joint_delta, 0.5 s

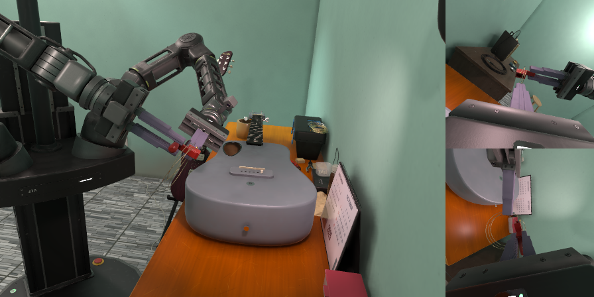R joints -17 21 15 113 -144 0 -161, 569 139 1036, 59 64 -49, 21 47 86, 13. L joints -80 -41 -97 128 -128 -29 -102, 532 194 998, 67 -73 -13, -59 -64 49, 0. Torso joints 477. Camera 1132 -165 1265, -75 56 -34, 58 81 4

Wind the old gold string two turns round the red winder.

R501500500499469498467487 L480495495494505514499501
